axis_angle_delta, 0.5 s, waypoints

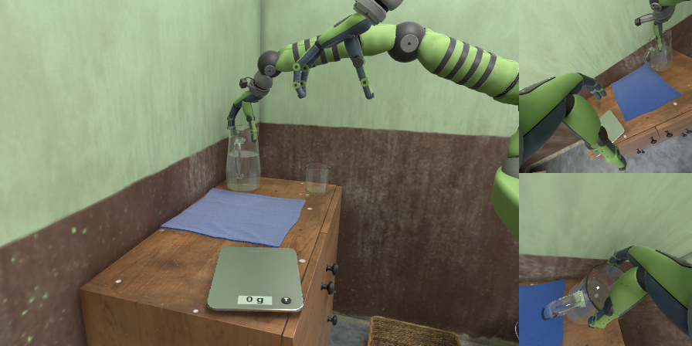R 895 -200 189, 0 0 -100, 84 -55 0, 100, tips 16 -9 146, 24 105 144, 6 107 144. L 572 136 360, 0 0 -100, -100 0 0, 118, tips 15 27 141, 23 -110 144, 6 -110 144. Camera 486 935 421, 29 -91 -29, -95 -30 1

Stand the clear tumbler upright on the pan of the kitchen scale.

right position: 0.0 0.0 -0.1; rotation: 0.40 0.60 -0.70 0.1; gripper: 11.8; thumb: 0.0 -1.8 -0.5; index: 0.0 0.6 0.0; middle: 0.0 0.4 0.0
left position: 0.0 0.0 0.0
